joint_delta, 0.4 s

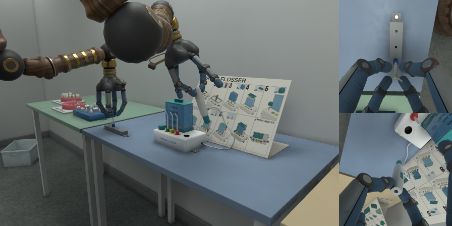R joints 38 35 -73 100 9 -109 47, 701 -204 240, 26 -33 -91, 94 -13 32, 15, tips 0 -17 177, 115 0 177, 1 18 177, -120 0 176. L joints 2 13 2 88 0 -101 42, 640 274 92, 0 0 -100, -69 -72 0, 27, tips 0 23 179, 23 0 179, 0 -23 179, -23 0 179. Torso joints 584. Base. Camera 33 -781 365, 66 71 -23, 73 -68 -1

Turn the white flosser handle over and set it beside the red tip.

R406467593459435503761485t500520487i500500500m499468478r500500500 L500500500499500500500499t500500500i500500500m500500500r500500500 B500500500
